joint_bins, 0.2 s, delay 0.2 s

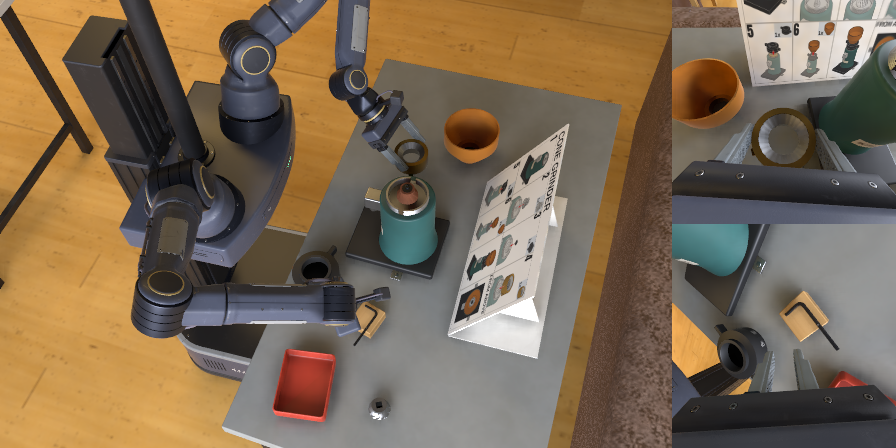R joints 62 51 58 102 134 -64 -19, 410 -280 92, -13 39 -91, 54 -74 -39, 24. L joints 40 54 57 134 46 -56 94, 462 123 134, 66 -16 -73, -24 -97 0, 78. Torso joints 539. Base. Camera 714 -918 1503, -22 50 -84, 96 28 -9

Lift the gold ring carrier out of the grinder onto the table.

123 142 130 99 130 103 90 57 131 141 117 125 110 124 133 158 128 128 128 128
